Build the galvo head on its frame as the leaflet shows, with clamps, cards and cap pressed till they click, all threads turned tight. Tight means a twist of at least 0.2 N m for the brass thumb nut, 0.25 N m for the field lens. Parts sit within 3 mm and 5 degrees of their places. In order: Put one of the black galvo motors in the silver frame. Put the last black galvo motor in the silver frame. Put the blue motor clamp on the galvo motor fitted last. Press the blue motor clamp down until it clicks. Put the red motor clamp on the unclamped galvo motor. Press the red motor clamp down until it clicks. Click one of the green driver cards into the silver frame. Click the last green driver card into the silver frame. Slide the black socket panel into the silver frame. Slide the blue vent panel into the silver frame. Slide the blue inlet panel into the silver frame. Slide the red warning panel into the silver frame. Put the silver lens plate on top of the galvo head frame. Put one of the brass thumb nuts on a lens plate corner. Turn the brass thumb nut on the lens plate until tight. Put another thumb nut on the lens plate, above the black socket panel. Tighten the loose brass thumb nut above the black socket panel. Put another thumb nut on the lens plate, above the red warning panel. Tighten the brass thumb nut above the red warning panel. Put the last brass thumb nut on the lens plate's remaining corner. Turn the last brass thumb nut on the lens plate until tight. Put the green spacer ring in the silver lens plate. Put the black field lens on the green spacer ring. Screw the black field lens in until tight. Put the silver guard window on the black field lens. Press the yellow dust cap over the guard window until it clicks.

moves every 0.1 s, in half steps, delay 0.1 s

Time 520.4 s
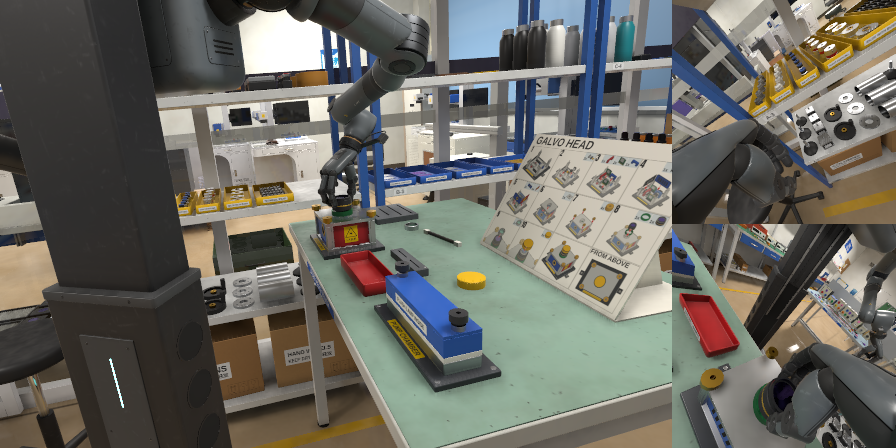C516 R500560527501600501414501449045t516515623i526577624m506577624r487541561e536475468 L352572531500600500545500411012t516468623i525439624m506439625r487460567e313486443

R498500501500618500500t503513499i500494500m500493499e544480411
R498500501500610500500t502510499i500496500m500495499r500501497
R500502500502602499500t501508500i500497500m500496500
R500502500502594499500t501507500m500497500r500501499
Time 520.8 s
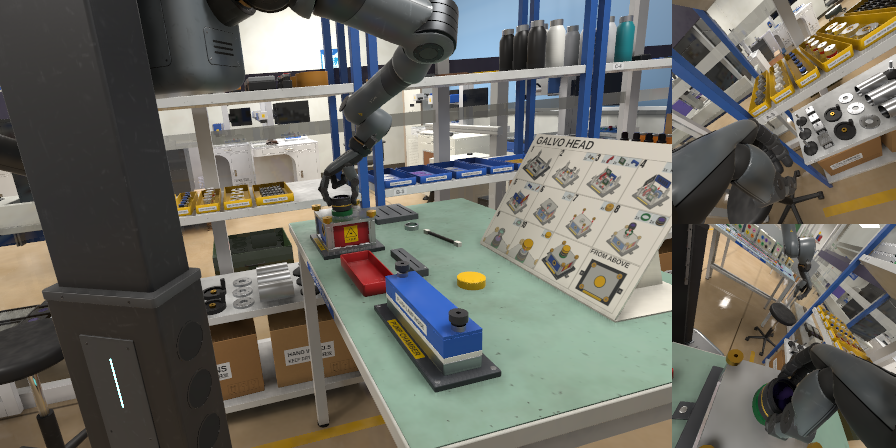C516 R500561527501600500404501529047t517514624i526577625m506577624r487541558e545471450 L352572531500600500545500411012t516468623i525439624m506439625r487460567e313487443

R497502499503584501500t501510499i500496499m500496499e505510436
R498502501503576501500t501514498i500494499m500493498r500501500e488550422
R498500501502576499500t502519497i499493499m500492498
R496500501502582499500t502521497i499491499m500491498r500501499
